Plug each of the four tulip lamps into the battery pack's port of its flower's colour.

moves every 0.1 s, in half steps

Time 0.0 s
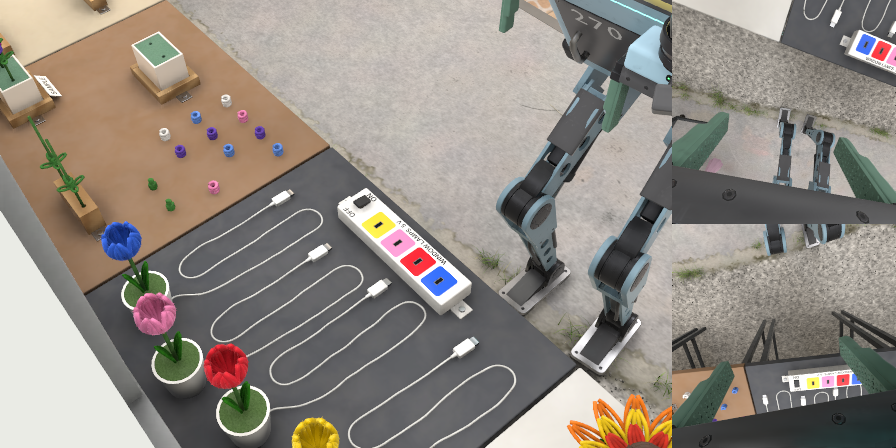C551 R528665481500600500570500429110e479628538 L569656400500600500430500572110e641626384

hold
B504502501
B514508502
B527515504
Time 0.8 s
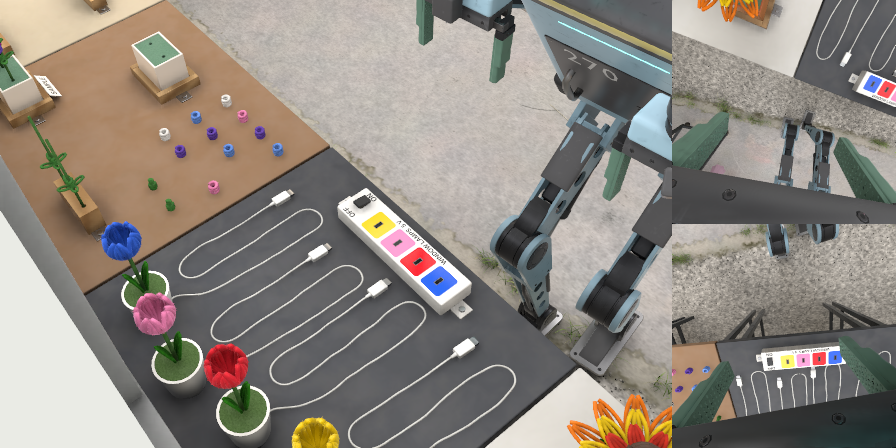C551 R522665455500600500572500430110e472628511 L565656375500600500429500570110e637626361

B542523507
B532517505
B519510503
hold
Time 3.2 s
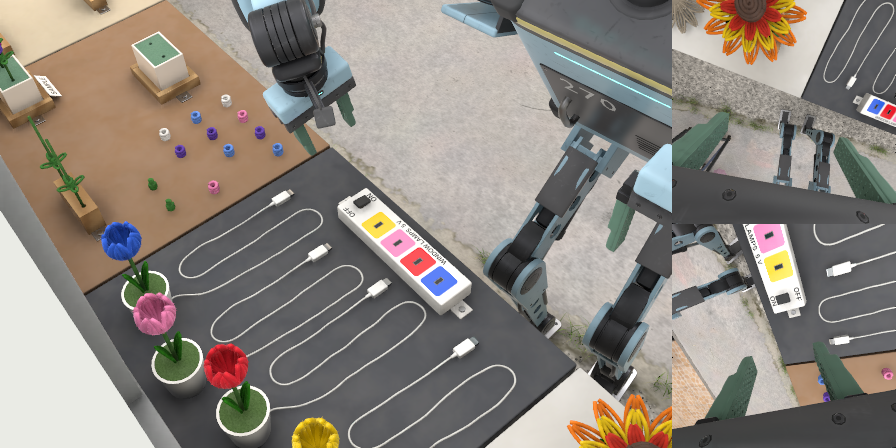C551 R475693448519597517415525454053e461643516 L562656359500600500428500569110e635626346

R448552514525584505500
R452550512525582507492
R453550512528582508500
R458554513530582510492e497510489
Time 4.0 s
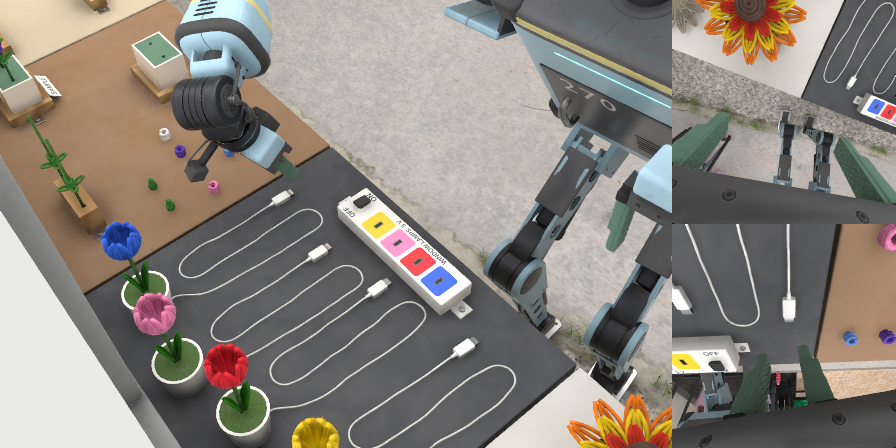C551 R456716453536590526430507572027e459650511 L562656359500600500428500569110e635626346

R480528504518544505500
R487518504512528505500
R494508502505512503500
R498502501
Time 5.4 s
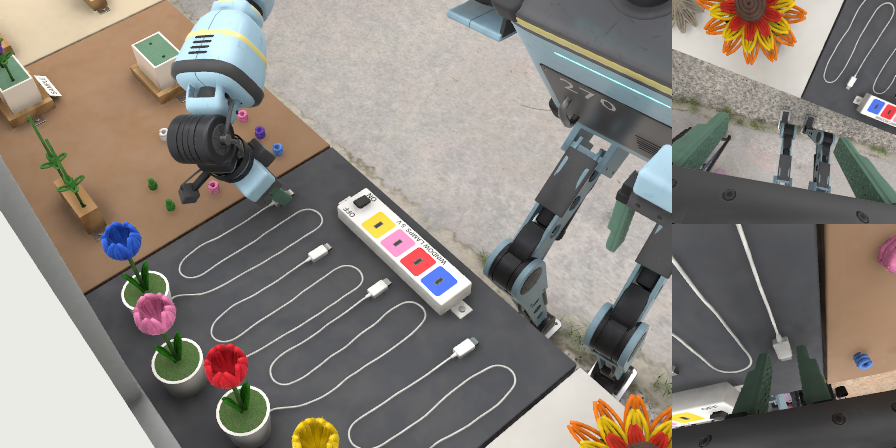C551 R453729452538588528440500580027e458656505 L562656359500600500428500569110e635626346

R500514500
hold
hold
R500500500500500500473
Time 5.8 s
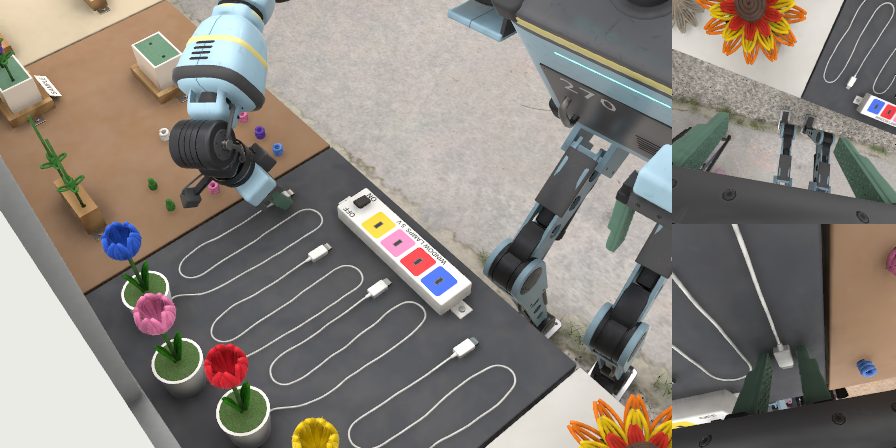C551 R453731452538588528440500580027e458657505 L562656359500600500428500569110e635626346

hold
hold
hold
hold
hold
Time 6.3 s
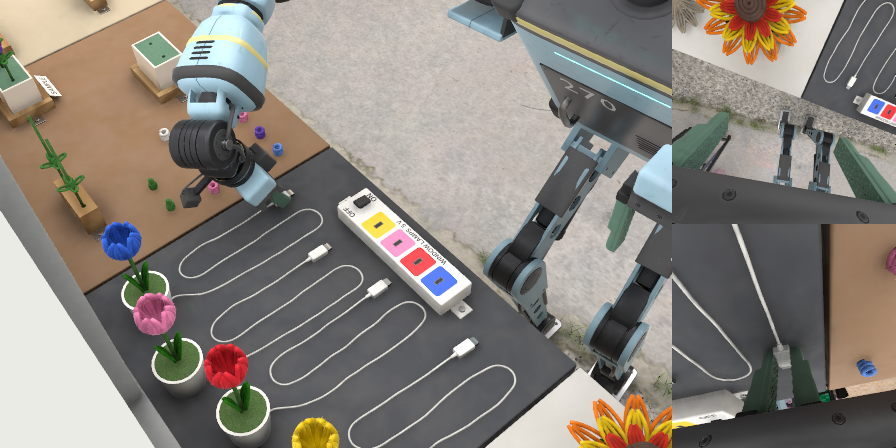C551 R453731452538588528440500580015e458657505 L562656359500600500428500569110e635626346

R506488498492494500500e502486512 Le500500500
R513478494482486501500
R523466485470478505500
R537458476459470504500
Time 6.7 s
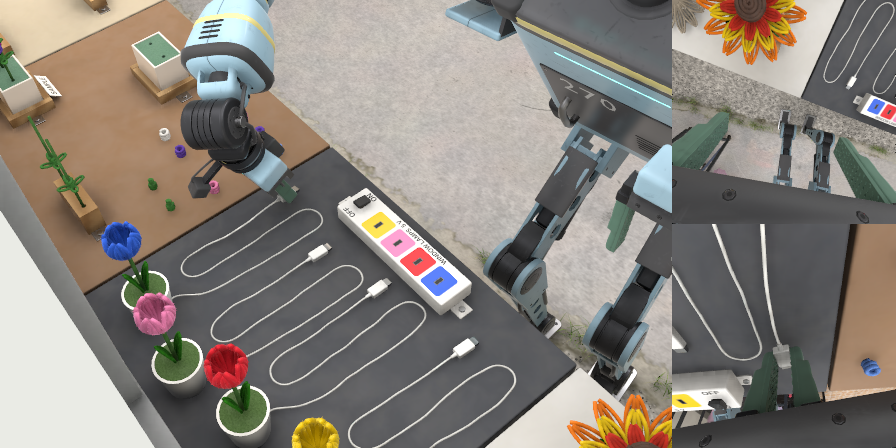C551 R457725450532593517430511571015e458654511 L562656359500600500428500569110e635626346

R551456462447462505500
R566462447439458506500
R575470438437456506500
R581478430437454506500e504510528
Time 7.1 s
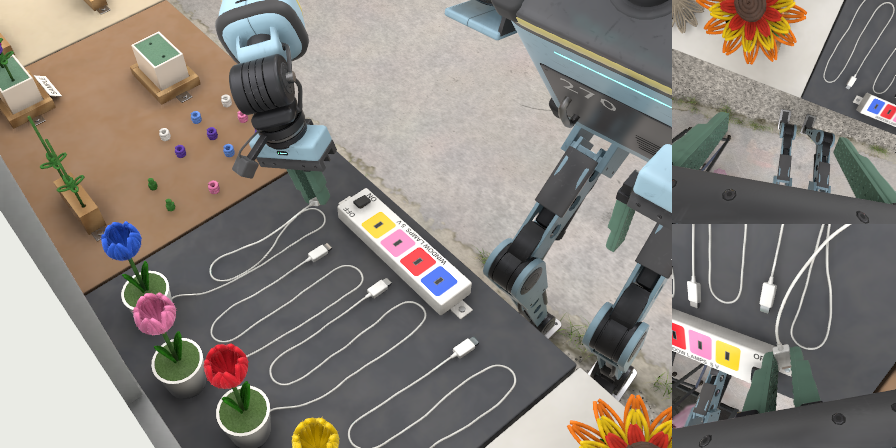C551 R470718440526596488413529540015e460654523 L562656359500600500428500569110e635626346

R584484427437454504500e502512520
R587488428435454505500e500520515
R588492432435454507500e497526503
R591496433437454506500e497530489
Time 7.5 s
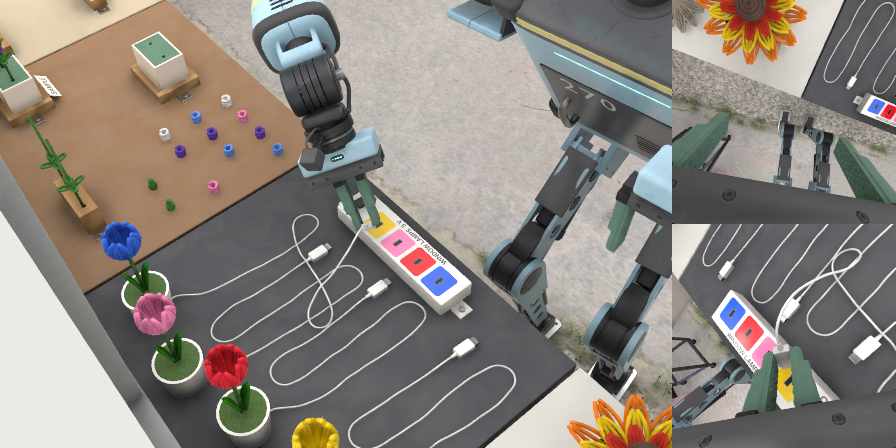C551 R491715423533580451406529485015e460658525 L562656359500600500428500569110e635626346

R591500433437454504500e493534477
R587502436437456504500
R576506448443460505500
R561506459452466506500
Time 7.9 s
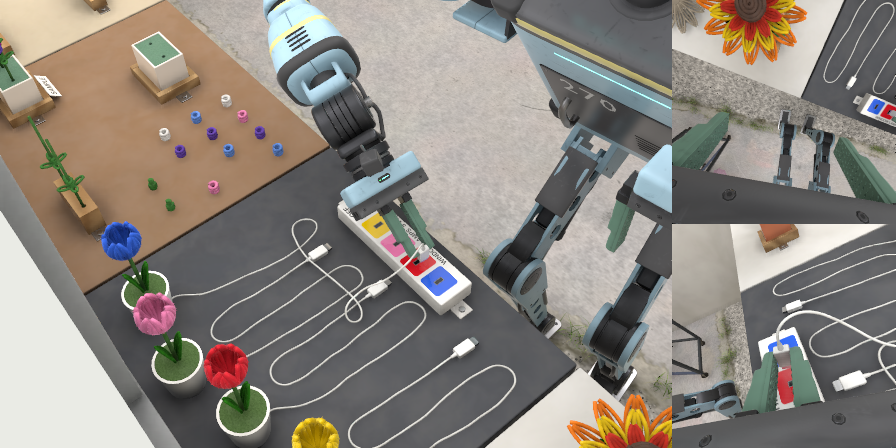C551 R509715410549556433416509446015e458666519 L562656359500600500428500569110e635626346

R540510473466476504500
R525508484478486502500
R510506493490494501500
R502504499498498499500
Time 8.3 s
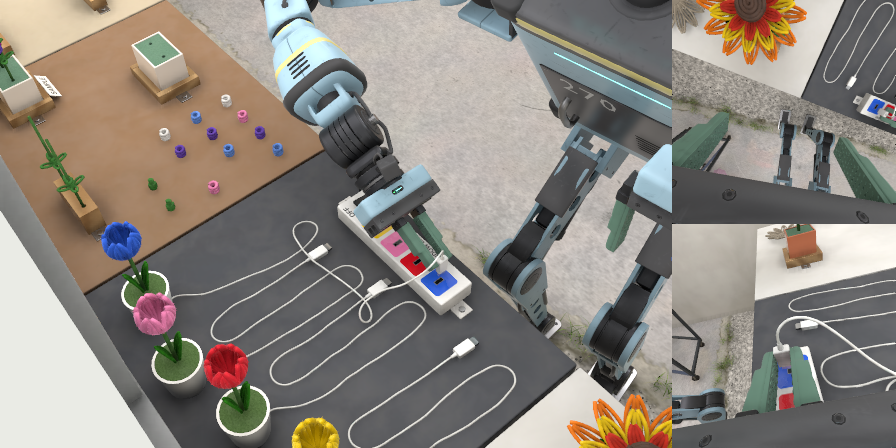C551 R513716407555547431422500438015e458674516 L562656359500600500428500569110e635626346

R500500500
hold
hold
R499504498
R496508493
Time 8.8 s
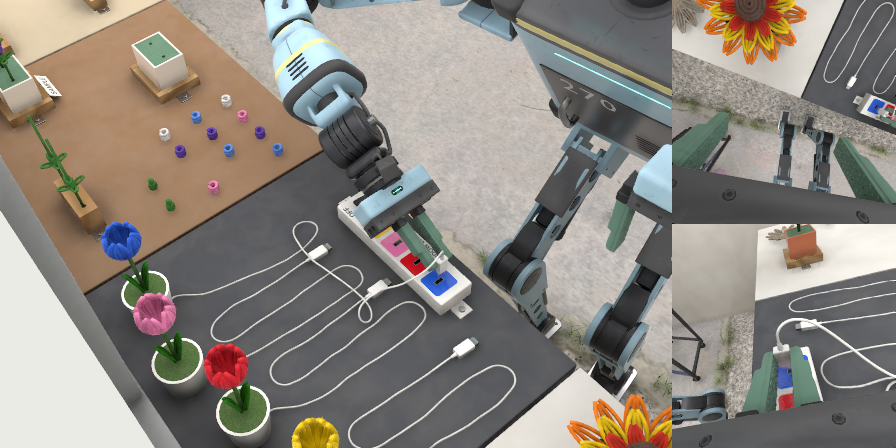C551 R513717407555547431422500438015e458675516 L562656359500600500428500569110e635626346

R494508493
R497504497
hold
hold
R500502500
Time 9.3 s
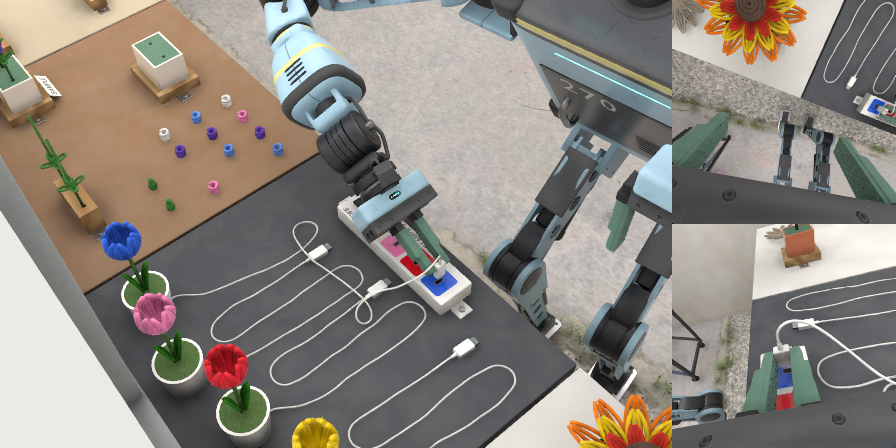C551 R512718406555547431422500438015e458676515 L562656359500600500428500569110e635626346

R500510500
R500518500
R500518500
R500516500
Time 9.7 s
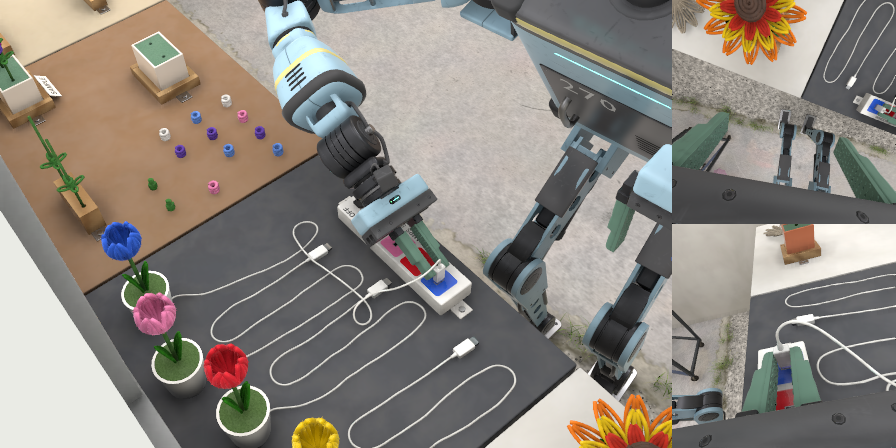C551 R512720406555546430422500438015e459677515 L562656359500600500428500569110e635626346

R500518500
R500516500
R500516500
R500516500
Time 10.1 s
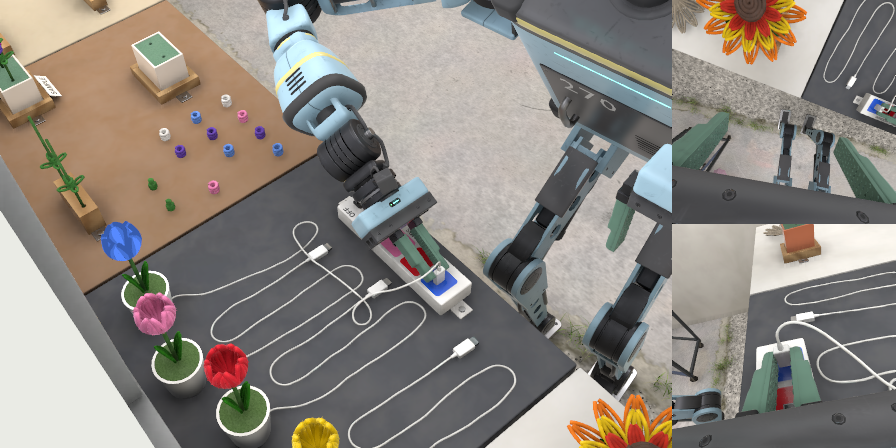C551 R512722406555546430422500438015e459679516 L562656359500600500428500569110e635626346

R500518500
R500520500
R500522500
hold
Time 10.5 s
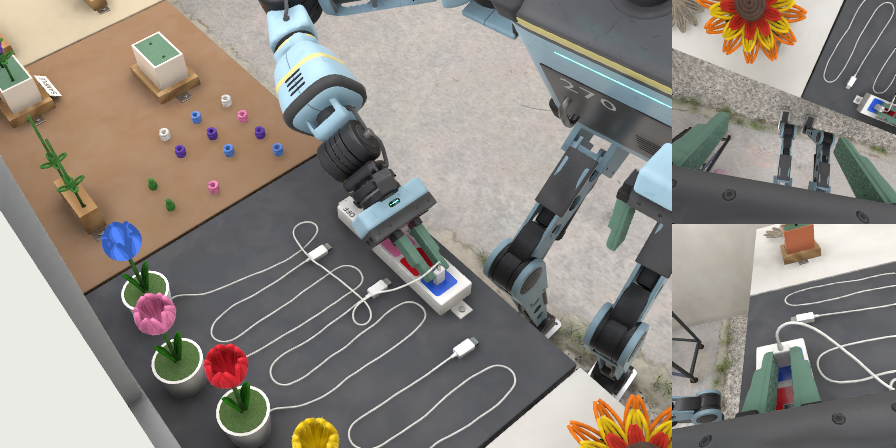C551 R512722406555545430421500438015e459679516 L563656359500600500428500569110e635626346

hold
R500504500502500501500
R500506500503500503512
hold
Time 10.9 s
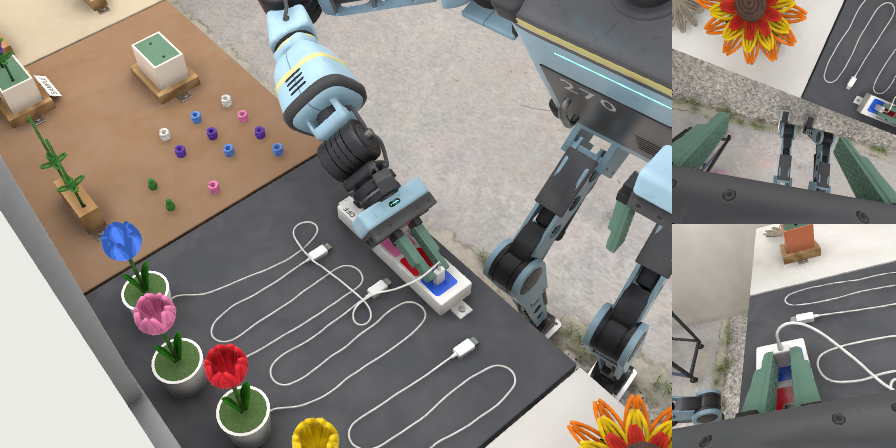C551 R512722406555545430421500438017e459679516 L562657359500600500428500569110e635626346

R500502500
hold
hold
hold
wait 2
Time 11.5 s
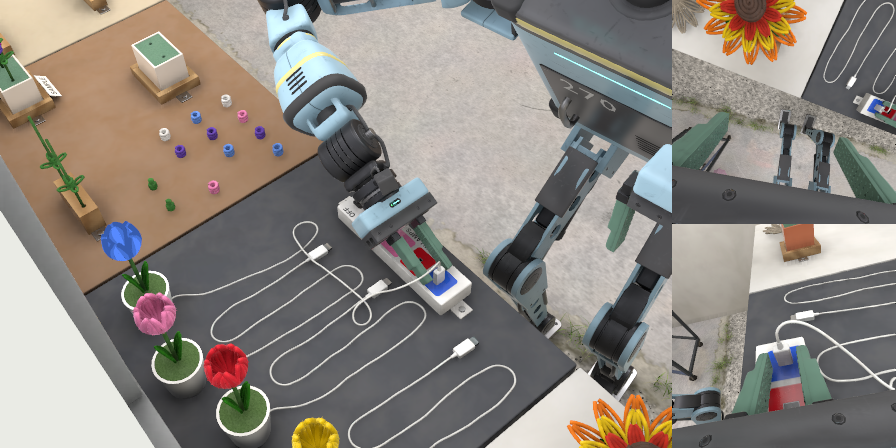C551 R512722406555546430421500438027e459678515 L562656359500600500428500569110e635626346

R496494507502500499500
R489486514504500501500
R482478518510506499500
R481474520518514499500
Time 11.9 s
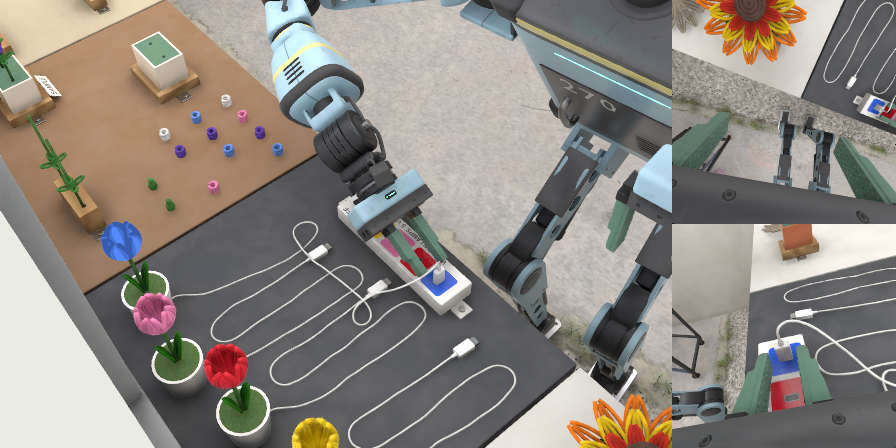C551 R510719409554549431420502440027e459675518 L562656359500600500428500569110e635626346

R482472516529522498500
R483472511538526495500
R485478507546532494500
R484484503555538494500
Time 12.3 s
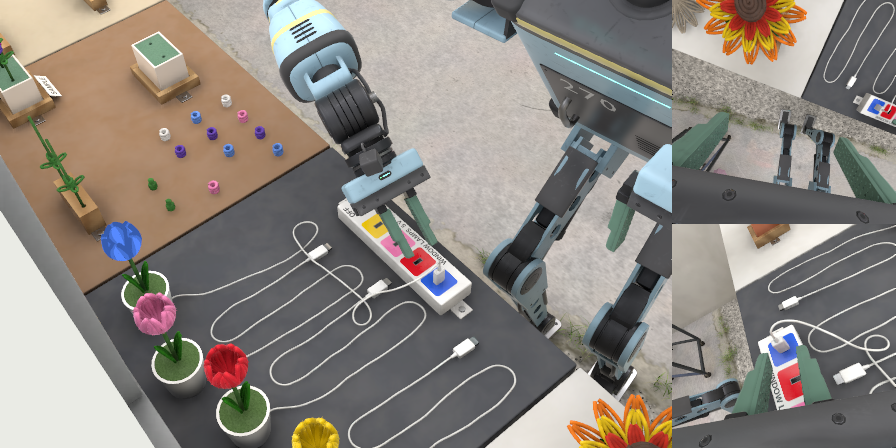C551 R506714411542566438411519459027e458663517 L562656359500600500428500569110e635626346

R480490498558542493500e499438442 Le500500500
R475498495561544494500e504438430
R473504493563546494500
R470510492563546494500
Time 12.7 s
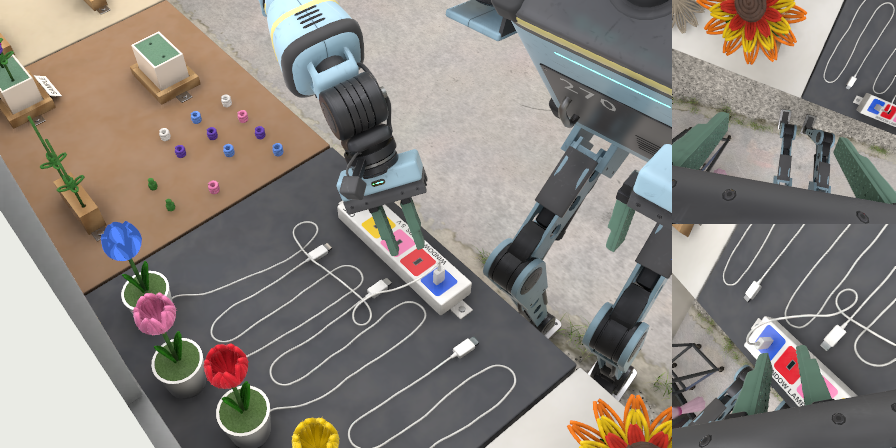C551 R502712411529588462406533503027e459651503 L562656359500600500428500569110e635626346

R470512490563544494500
R470510490561544494500
R470510492561544494500
R473512493561544494500
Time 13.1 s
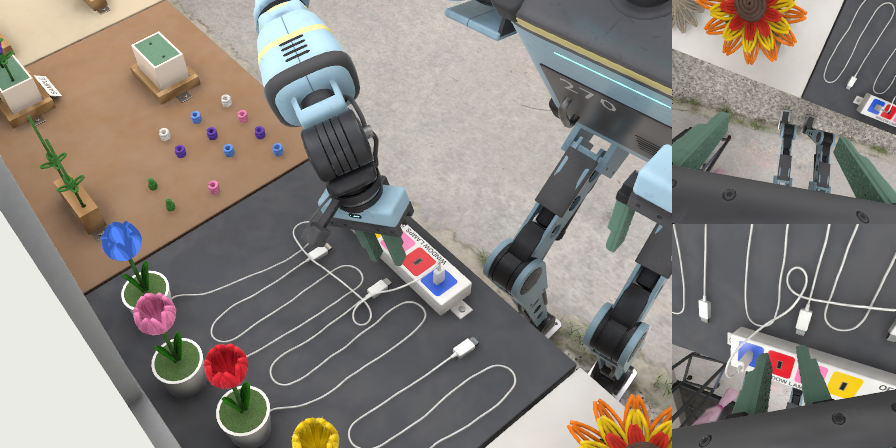C551 R495715409528596497417526549027e462646484 L562656359500600500428500569110e635626346

R475514495559540495500
R480514496551536497500
R486514496539528497500
R491512497527520498500e519510459
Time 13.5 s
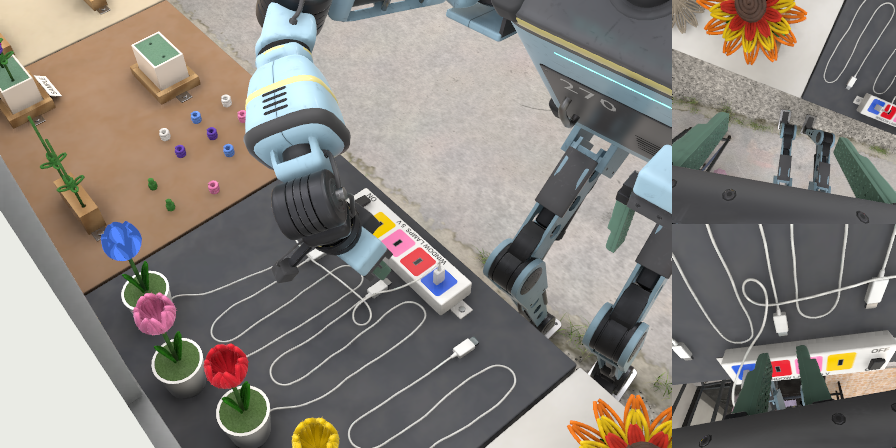C551 R491717407535590525434505575027e468649469 L562656359500600500428500569110e635626346

R494510500516512499500
hold
hold
hold
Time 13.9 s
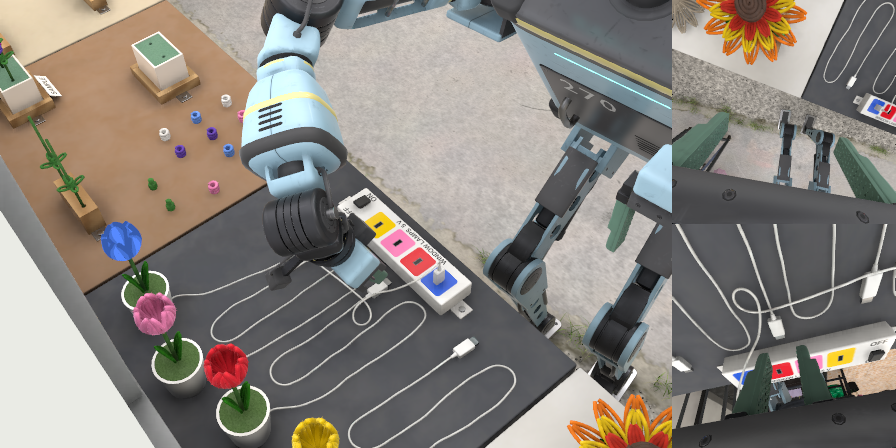C551 R490719407537588530439499579027e469650465 L562656359500600500428500569110e635626346

R502510499
R504520499
R506534500498498501500
R506540498
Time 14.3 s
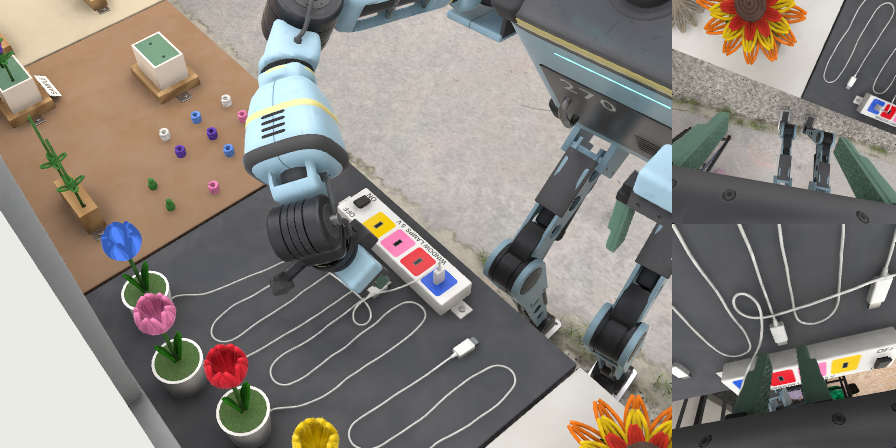C551 R491722407537588529438499579027e469652465 L562656359500600500428500569110e635626346

R504540499
R504532499
R502522499
R500514500
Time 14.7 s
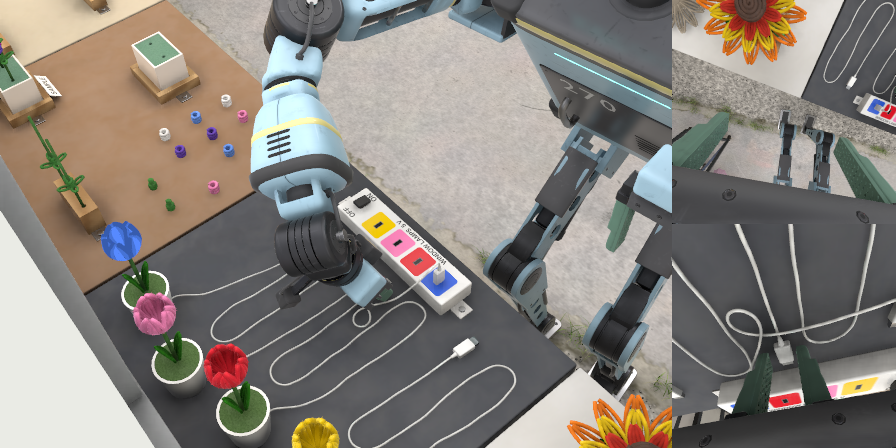C551 R492730407537588529438500578027e469656464 L562656359500600500428500569110e635626346

hold
hold
R500500500498500501473
hold
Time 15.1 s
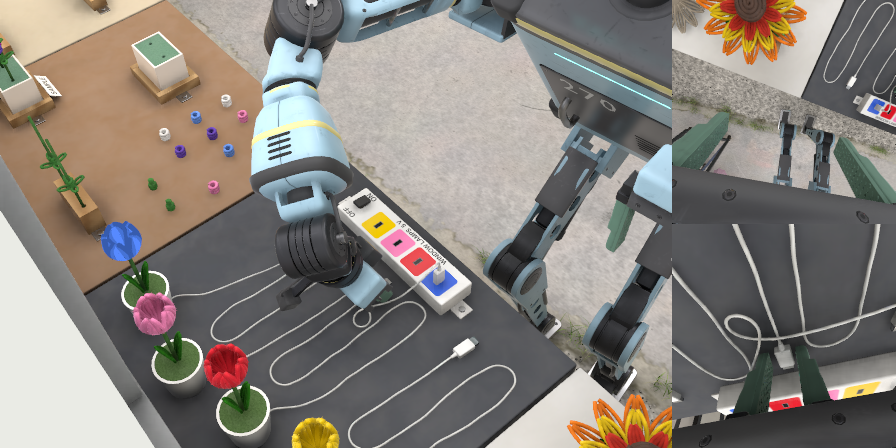C551 R492731407536589529438500578018e469656464 L562656359500600500428500569110e635626346

hold
hold
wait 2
R498494499494494500500
R496488495484488501500
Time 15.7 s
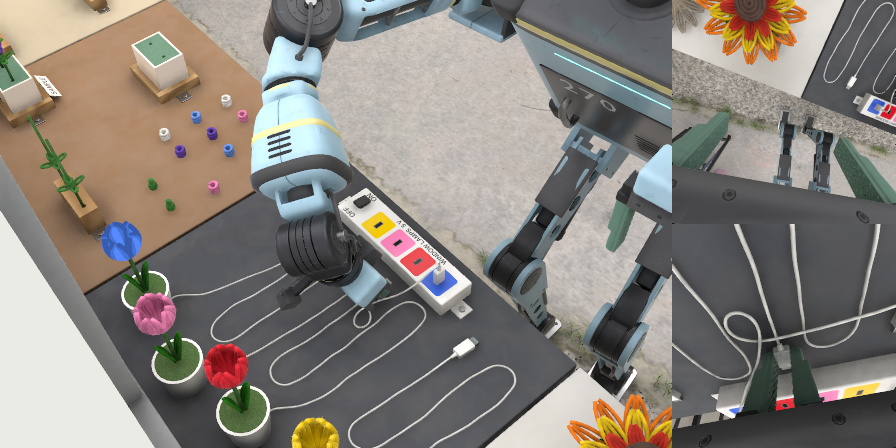C551 R492731407536589527437502577015e469656465 L562656359500600500428500569110e635626346

R493480492470480503500
R492472488457470504500
R492464488447462505500
R495458489439458506500
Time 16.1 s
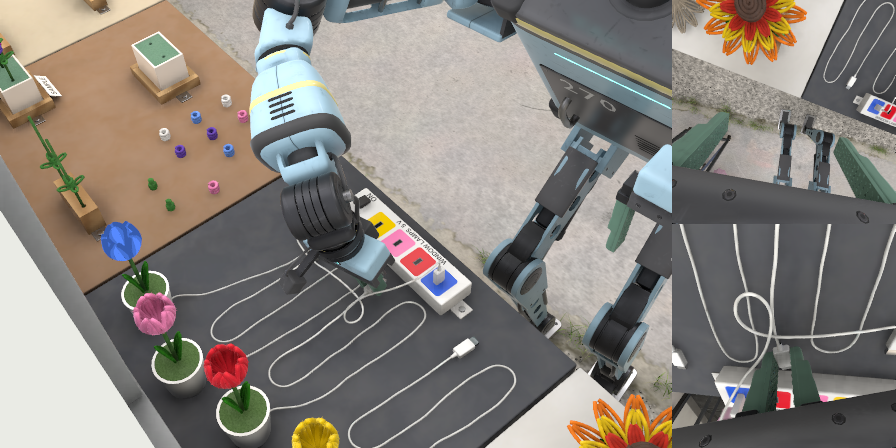C551 R490725405529596505421520558015e464651475 L562656359500600500428500569110e635626346

R501460496437456504500e473488590
R509462502437454506500e476500593
R519470509437454506500e477520599
R526480517437456504500e482532601
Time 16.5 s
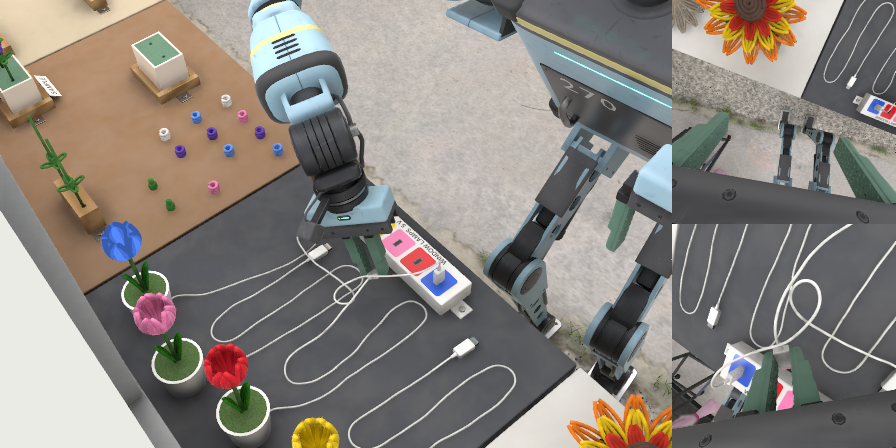C551 R492716405528591468407533514015e459652496 L562656359500600500428500569110e635626346

R532488522437456504500
R536494523437456506500
R536500523441458505500
R536500523443460505500
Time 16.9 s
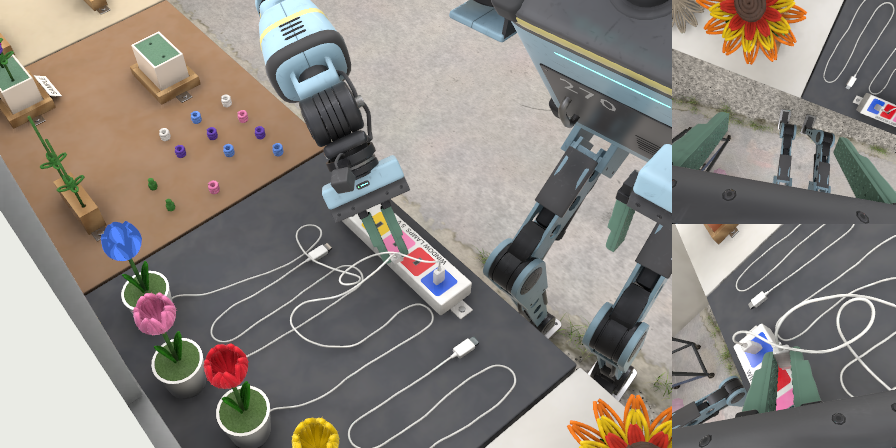C551 R499715410539570441408524468015e458662516 L562656359500600500428500569110e635626346

R532502522449464505500
R527506519456468505500
R519508513464474505500
R511510507474482504500
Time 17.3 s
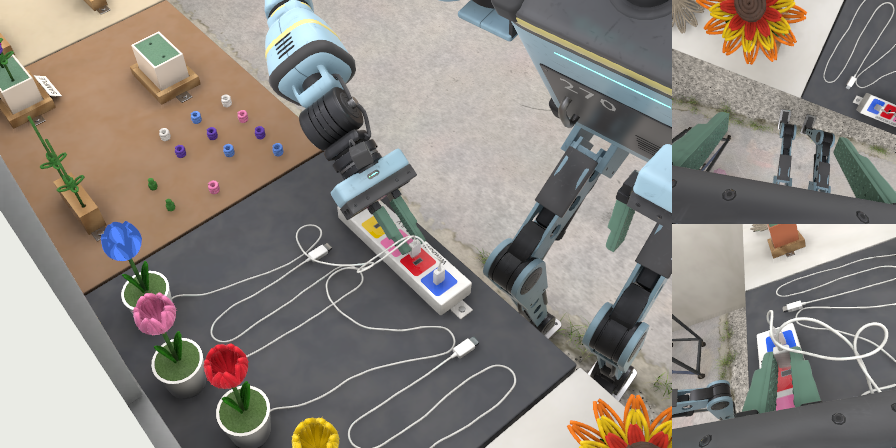C551 R505716414552550431419505442015e460673526 L562656359500600500428500569110e635626346

R505506503486490502500
R502502501
hold
hold
hold
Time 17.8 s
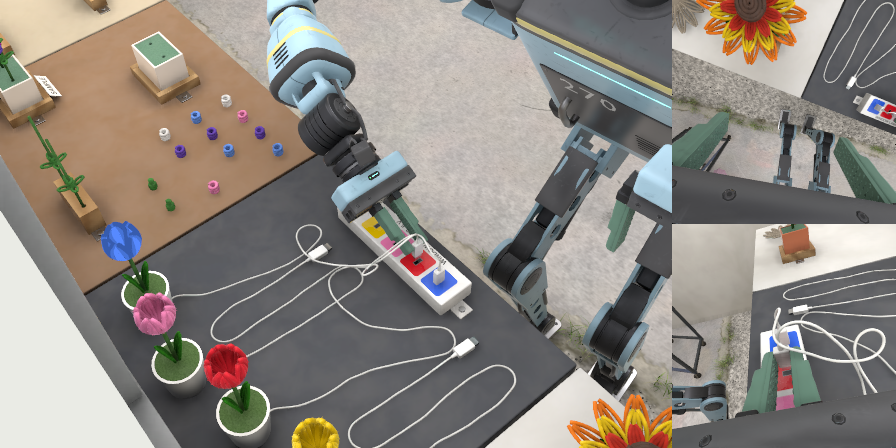C551 R505717414555546430421501439015e461676527 L562656359500600500428500569110e635626346

R500504500
R502514499
R502520499
R500520500
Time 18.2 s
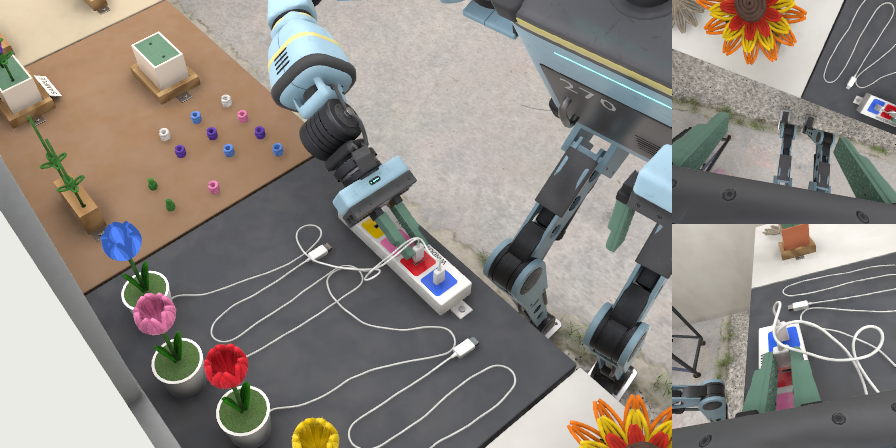C551 R505720414555546430421501439015e461677527 L562656359500600500428500569110e635626346

R500518500
R500518500
R500518500
R500520500
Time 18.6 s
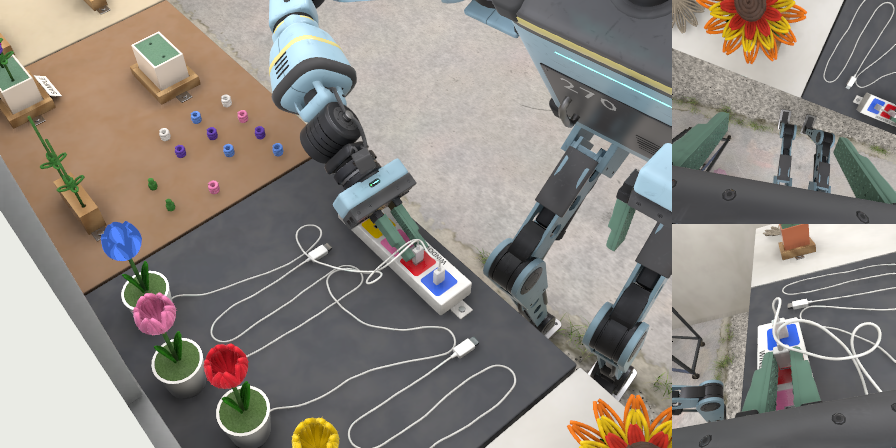C551 R505721414555545429421500439015e461679527 L563656359500600500428500569110e635626346

R500520500
R500518500
R500516500
R500518500
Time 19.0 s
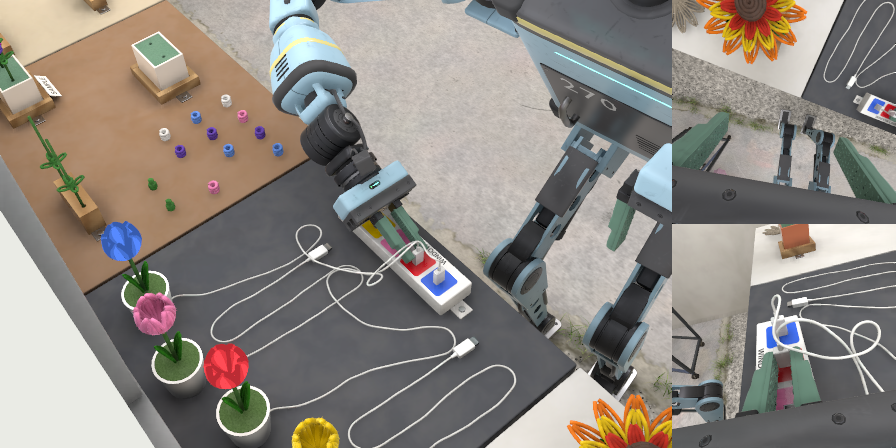C551 R505722415555544429421500439015e461679527 L563656359500600500428500569110e635626346

hold
hold
R500504500502500501500
R500504500504500501512
hold
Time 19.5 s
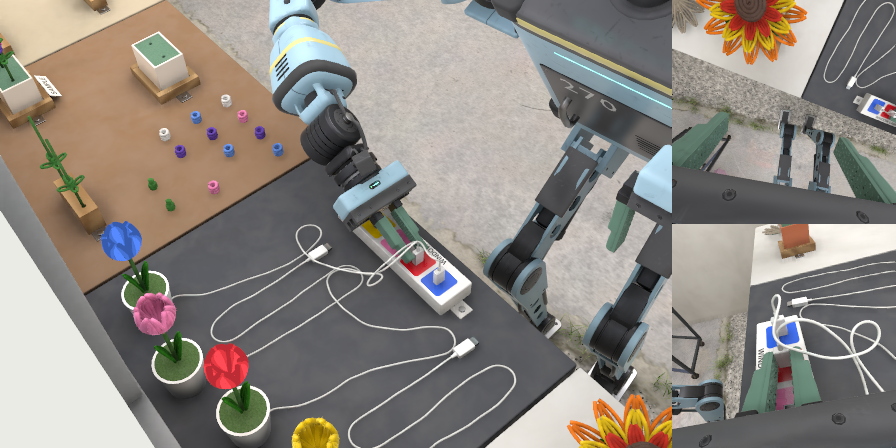C551 R505722415555545430421500439021e461679527 L562656359500600500428500569110e635626346

hold
R500498500
hold
hold
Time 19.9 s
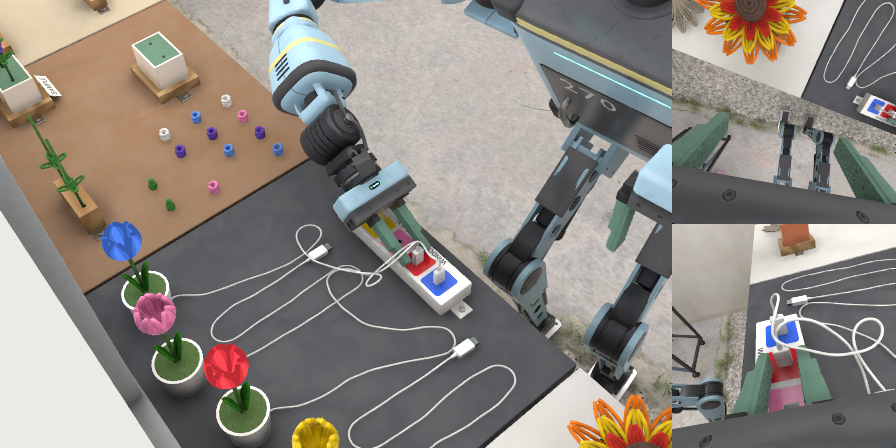C551 R505722414555546430421501439027e461679527 L562656359500600500428500569110e635626346

hold
R496494507
R489486514502500499500
R480478518510506499500
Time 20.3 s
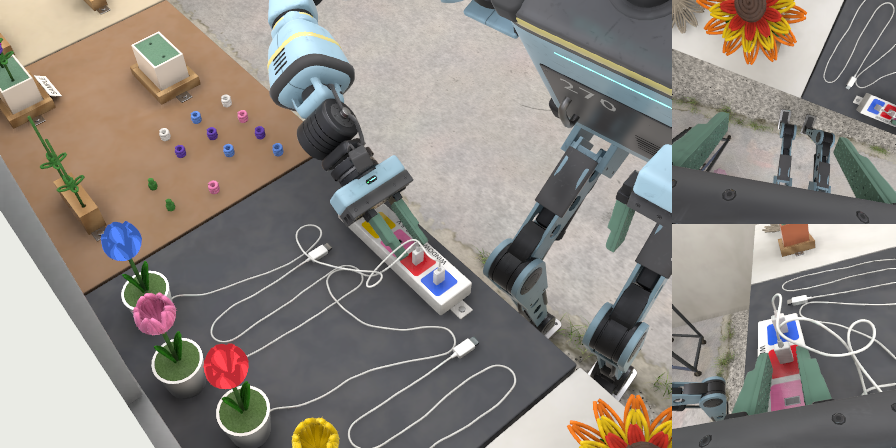C551 R504720417555547430421502439027e461678528 L562656359500600500428500569110e635626346

R475472520520514498500
R470472517532522497500
R466476512543530496500
R462486507553536495500
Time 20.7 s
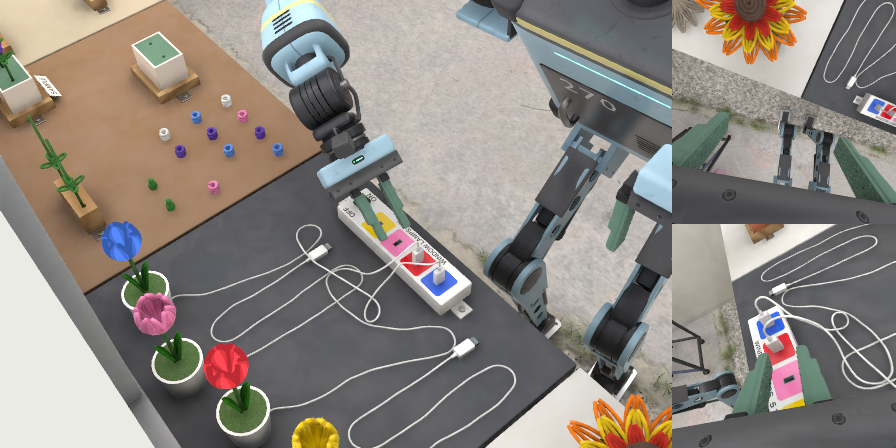C551 R497714420543564436411518458027e461669531 L562656359500600500428500569110e635626346

R459496504559542495500
R453504504563544494500
R449506505563544494500e489456441
R451506504563544494500
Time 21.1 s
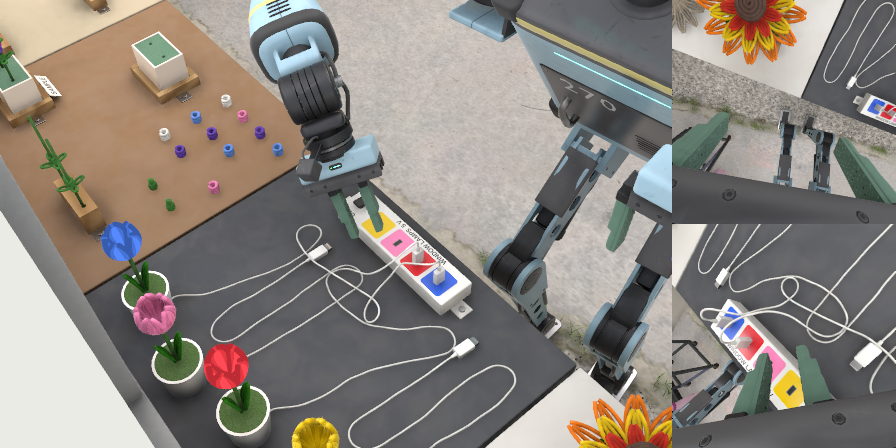C551 R488715421531584457406533496027e459660521 L562656359500600500428500569110e635626346

R451504504563544494500
R454506507563544494500
R455504509563544496500
R454504507563544496500
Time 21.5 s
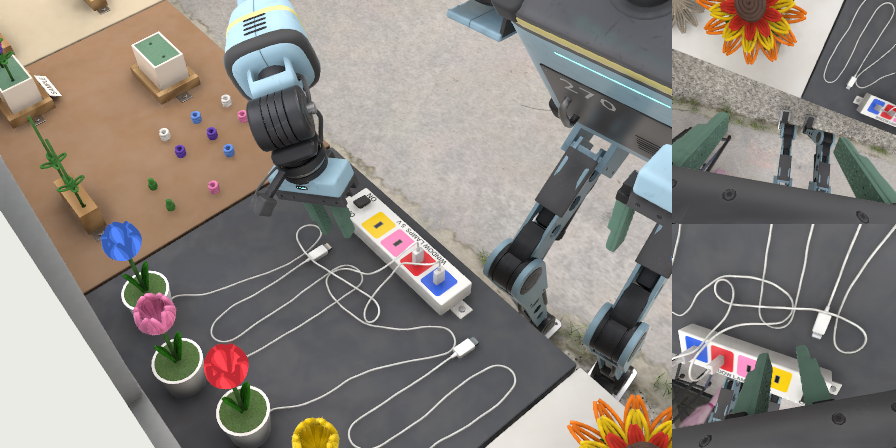C551 R477716423528596496416526547027e458654504 L562656359500600500428500569110e635626346

R456504507561544494500
R462508507555538496500
R469512507547532496500e514500429
R478512504535524498500
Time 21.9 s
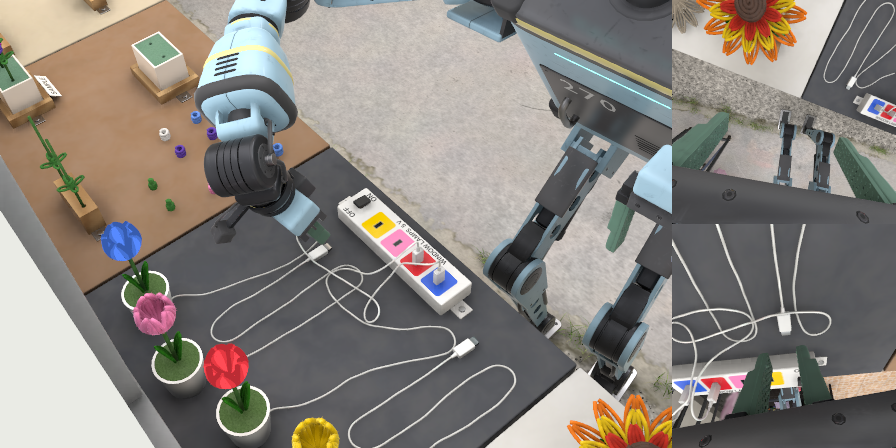C551 R469718424535590525434505575027e460653487 L562657359500600500428500569110e635626346

R486510502523516499500
R494508502
hold
R500500500500500500500
hold
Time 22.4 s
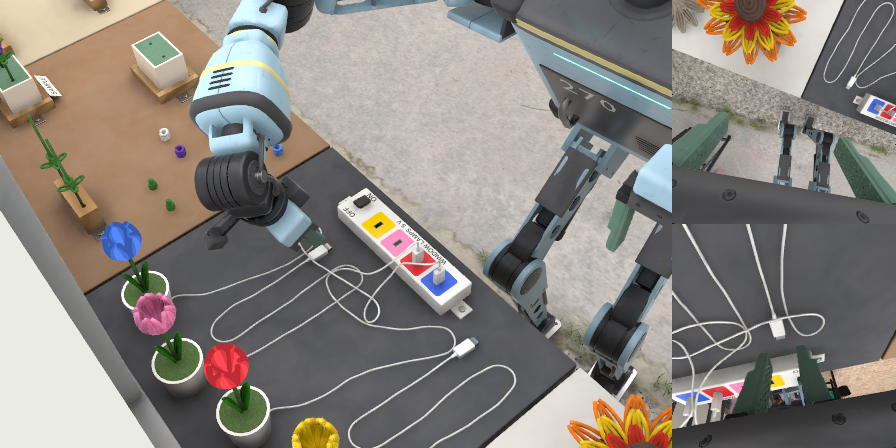C551 R468719424537588529438500578027e461654482 L562656359500600500428500569110e635626346

R500502500500500500494
R508510506
R518520511500502500500
R525534515
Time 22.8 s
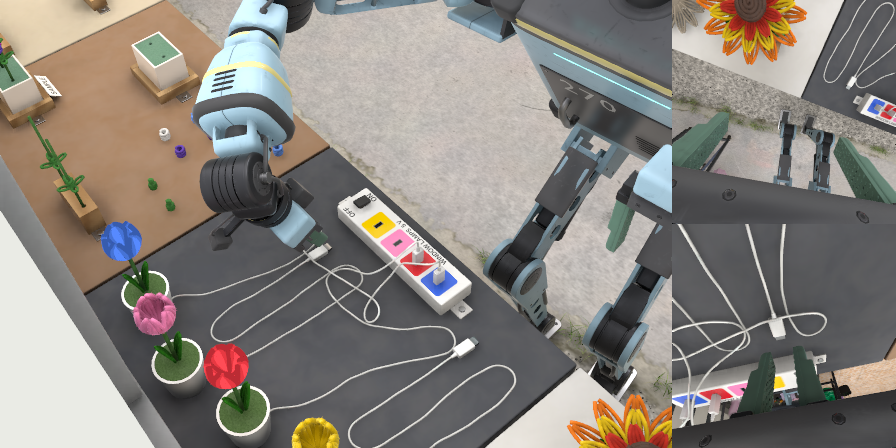C551 R470721425537588529438500579021e461654483 L562656359500600500428500569110e635626346

R530542518500504500500
R523540514
R510534505
R495522497
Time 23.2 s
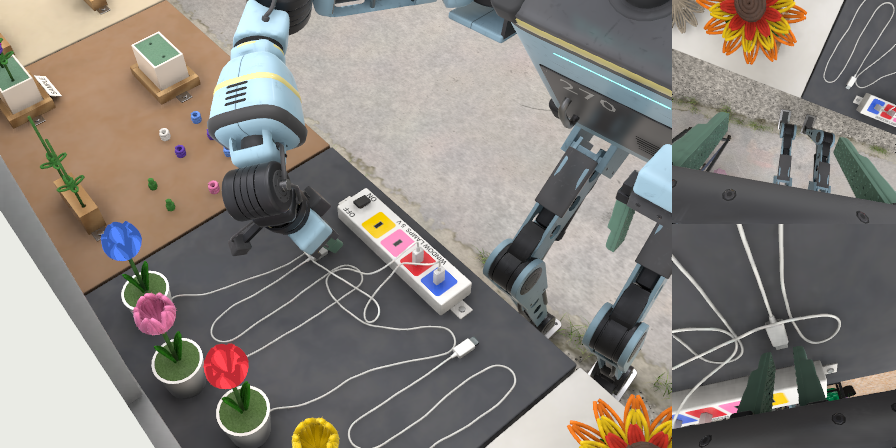C551 R474729428537588529440499580021e460658486 L562656359500600500428500569110e635626346

R486510489
R481502485
R481500485
R482500489
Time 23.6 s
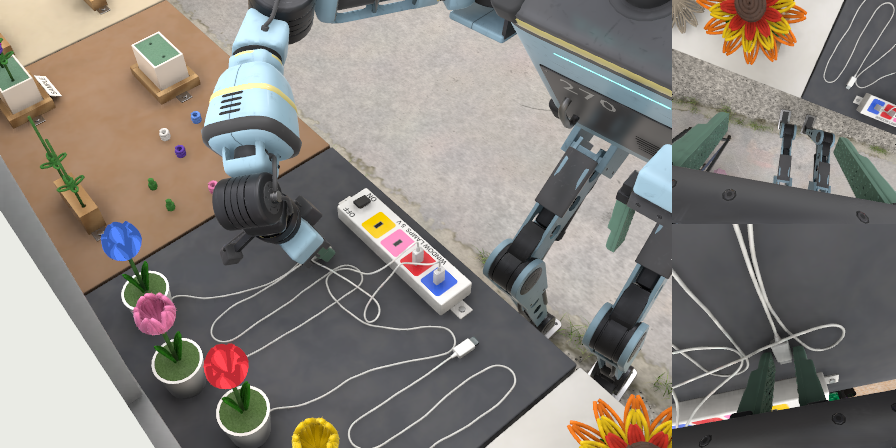C551 R471731425537588529440500580021e461660482 L562656359500600500428500569110e635626346

R487500491
R494500493
hold
hold
